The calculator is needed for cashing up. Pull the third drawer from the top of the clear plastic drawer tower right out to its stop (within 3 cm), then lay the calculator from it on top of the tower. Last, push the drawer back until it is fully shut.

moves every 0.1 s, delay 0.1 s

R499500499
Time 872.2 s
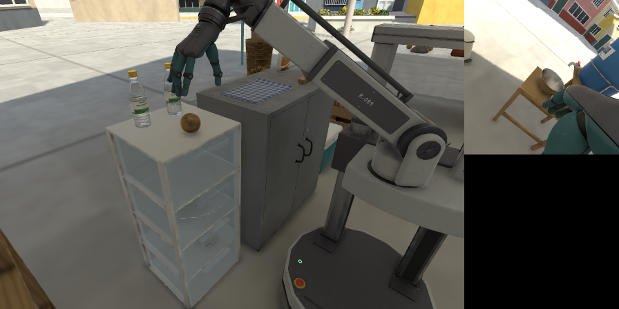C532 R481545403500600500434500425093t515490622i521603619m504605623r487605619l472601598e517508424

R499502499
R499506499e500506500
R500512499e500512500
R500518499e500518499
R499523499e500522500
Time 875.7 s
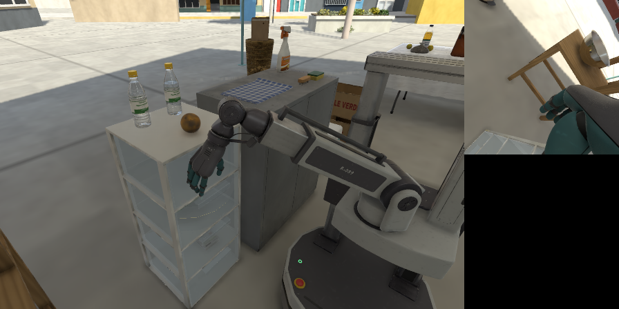C532 R482625407494591540441529425068t515507622i521591622m504588623r488588620l472588604e522580410

R503548504518492499500t500507500i500490501m500488500r500489500l500491503
R503547504517492498500t500506500i500489500m500495500r500496500
R503545505517492498500t500505500i500495500m500495500r500496500l500499500
R503545505517492498500t500505500i500498500r500497500l500498500
R504545505517492497500t500499500i500497500
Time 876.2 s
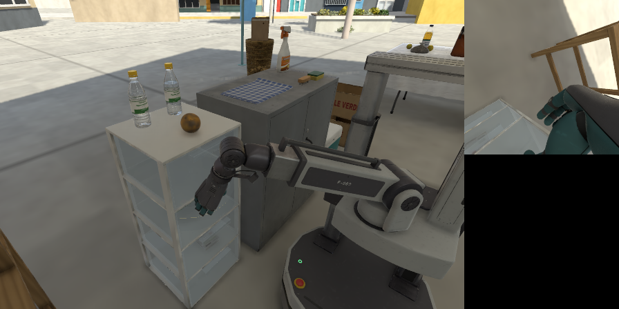C532 R484651411488572568454557432046t515518622i521580623m504577623r488577620l472580607e524601401

R504544505517491497500t500501500
R503544507517491497500t500501500
R504544507517491497500t501508499i500497500m500497500
R504544507516491496500t500500499i500499500m500500499
R504544507516491496500t499500500m500501500
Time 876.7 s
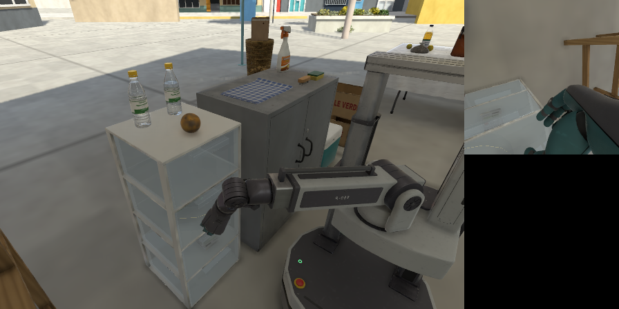C532 R486671415480551583467577445039t516521622i521575623m504575623r488576620l472578607e526624394

R504544508516491497500t499498500m500501500
R505544508516491497500
R505544508516491496500
R504543508516491496500
R505543508516490496500
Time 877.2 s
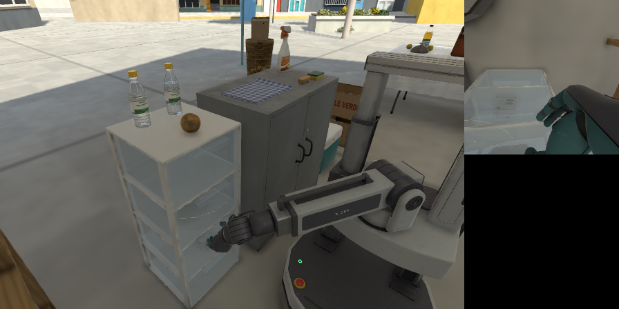C532 R488694421468526591479592467042t515519622i521576623m504576623r488576620l472578607e530649389

R505543509516490496500
R505544510515491496500
R505544510515491496500
R505544509516490496500
R505542509515490496500
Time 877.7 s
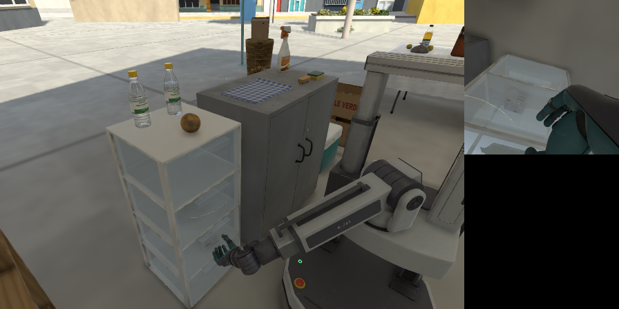C532 R490716426453501588489599493042t515519622i521576623m504576623r488576620l472578607e535676388

R504540509514491496500
R504534508512492496500
R502520505
R501507502502499499500
hold
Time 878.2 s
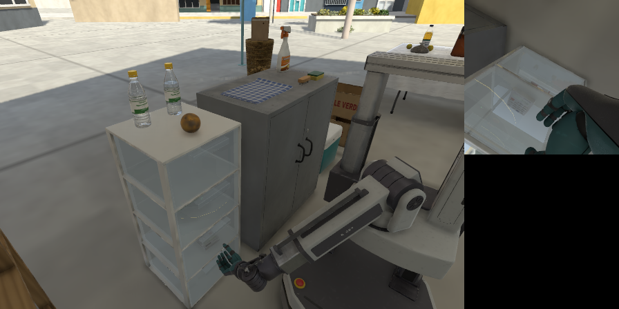C532 R491729429443489582494599509042t515519622i521576623m504576623r488576620l472578607e538692389

hold
R486498510
R473497520
R469497523
R472496521
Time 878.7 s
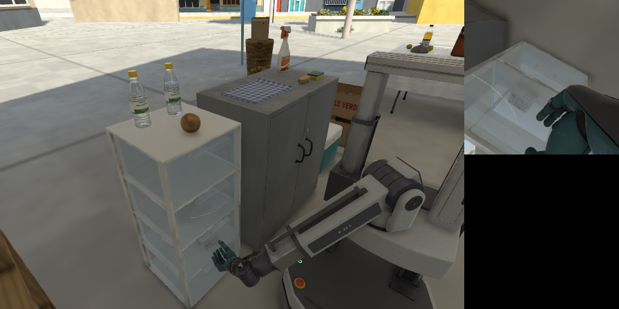C532 R482728436444489582494599509042t515519622i521576623m504576623r488576620l472578607e530692394

R478498516500500500500
R484499512
R487499511
R489499509500500500500
R494500505
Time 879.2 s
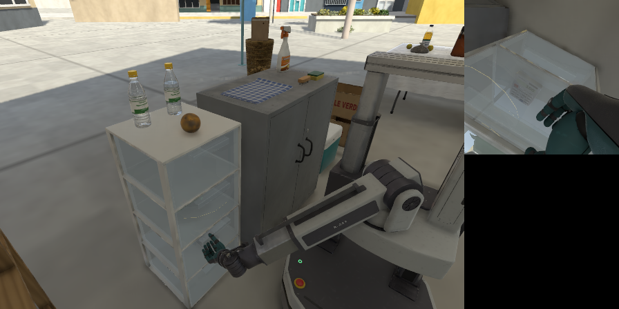C532 R474727442444489582494599509042t515519622i521576623m504576623r488576620l472578607e521692400

hold
R500500500
Rt500501500i500497500m500498500r500497500l500491501
Rt500505500i500494500m500495500r500494500l500488501
hold
Ri500494500m500495500r500494500l500493500
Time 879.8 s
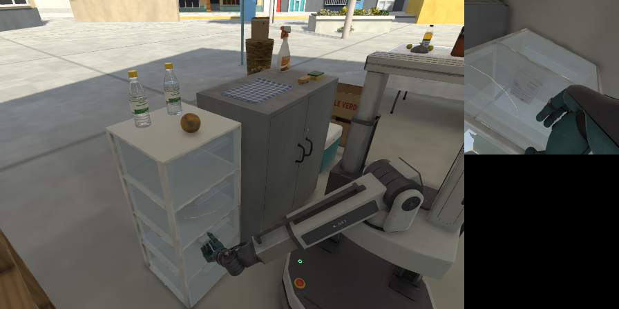C532 R473728443444489582494599509036t515521622i521572623m504573623r488573620l472570608e521692400

Rt500504500i500494500m500495500r500494500l500494500
Ri500494500m500495500r500494500
Rt500504500i500494499m500495500r500494500l501496500
Rt500504500i500494499m500495500r500494500l501496500
Rt500499500i500495499m500495500r500494500l500496500
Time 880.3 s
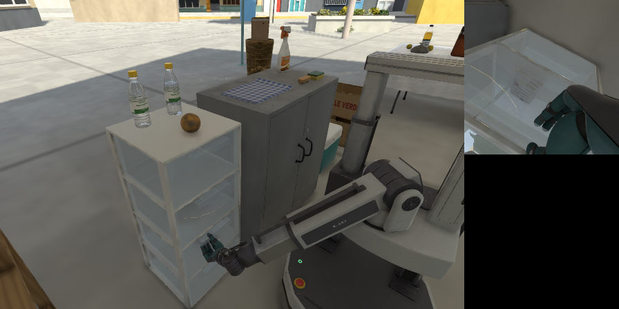C532 R473727443444489582494599509023t515526622i521562623m504565623r488563620l473561608e521692400

Rt500499500i500502500m500495500r500494500l500495500
Rm500495500r500494500l500501500
Rm500495500r500494500l501501500
Ri500503501m500495500r500494499
Rm500495500r500499499
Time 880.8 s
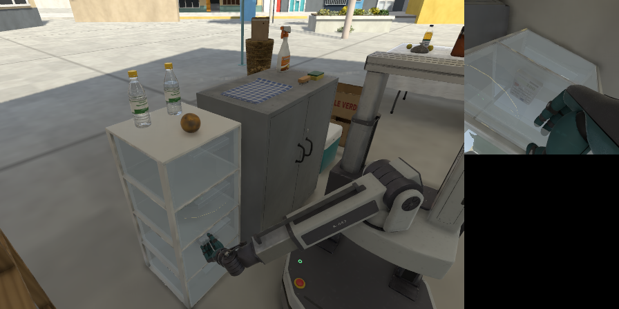C532 R473728443444489582494599509021t515525622i521564623m504558623r487556620l472561608e521692400

Rt501509498i500499500m500498499r500501499l500497500
Rt502524492i499489497m500495497
Rt504536484i499481494m501491494r501499499l500497500
Rt505538481i499481493m501488493r501494498
R501501498t505538481m501487494r501492497l502495499
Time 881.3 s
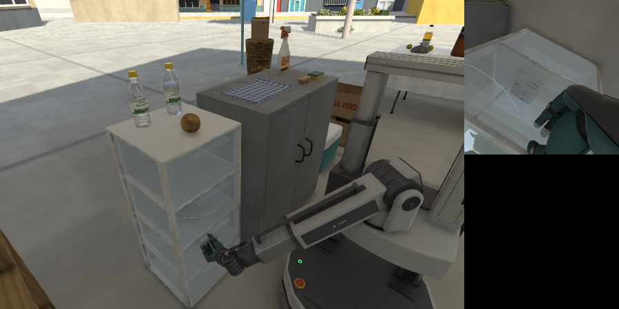C532 R473727443444489582494599509015t515529621i521561622m504556622r488557620l472560608e521692400

R507501493i500483494
R514501487m500488495
R524501478l503497499
R532501471
R537501467
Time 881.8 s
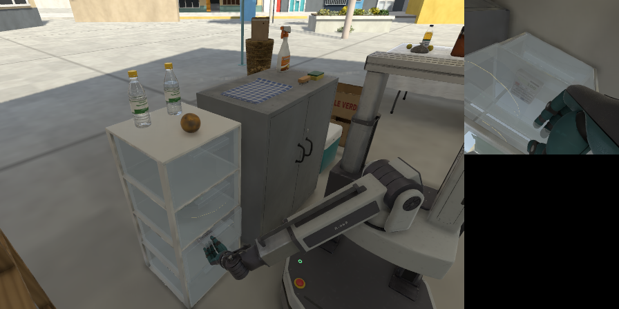C532 R482727435444488582494599510014t515529622i522560622m503555623r487555619l472559608e529692393

R540501465l502499500
R541501464
R541501463
R541502464l503495499
R540502465
